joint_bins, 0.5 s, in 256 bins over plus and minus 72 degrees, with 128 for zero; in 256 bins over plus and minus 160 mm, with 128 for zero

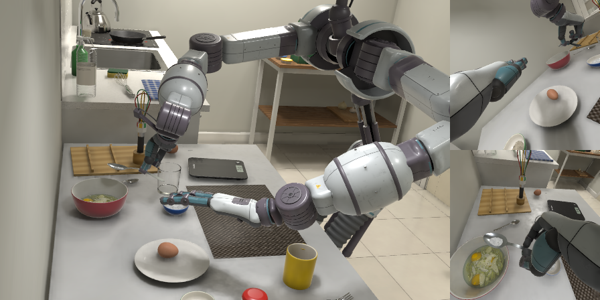R joints 105 -6 -102 67 -108 106 14, 739 166 130, 40 2 -92, -36 -92 -17, 0, tips 24 44 133, 28 67 135, 9 55 81. L joints 119 94 -127 102 12 14 64, 614 552 140, 43 -20 -88, -80 37 -48, 35, tips 73 -128 92, 38 -177 119, 6 -190 125. Torso joints 481. Base. Camera 853 1611 808, -23 -90 -37, -97 20 11

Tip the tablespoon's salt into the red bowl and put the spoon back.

125 116 135 99 127 122 117 0 128 128 128 128 128 128 128 128 128 128 128 128 128 128 128 128 76 128 128 128 128 128 128 128 128 128 128 128 128 128
